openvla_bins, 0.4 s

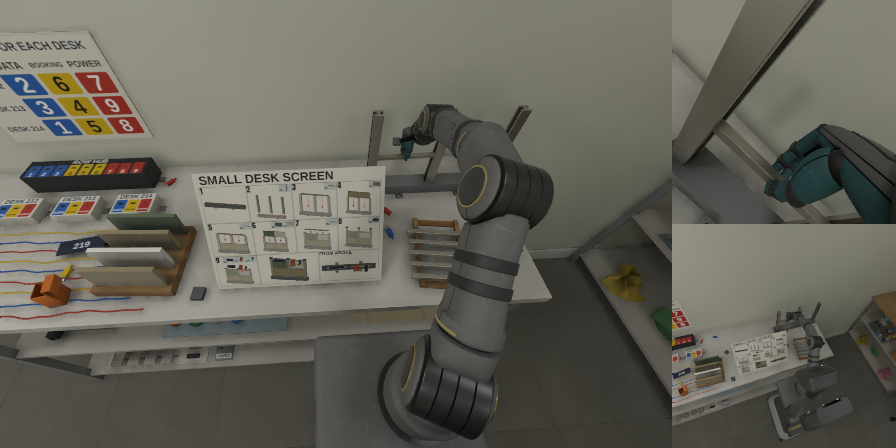R 203 -203 834, 0 58 82, -4 -82 58, 8, tips 12 28 105, 17 48 106, 3 49 106. Base. Camera 694, 0 -59 -81

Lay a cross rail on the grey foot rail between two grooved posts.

128 154 163 128 128 128 0 128 128 128 128 128 128 128 128 128 128 128 128
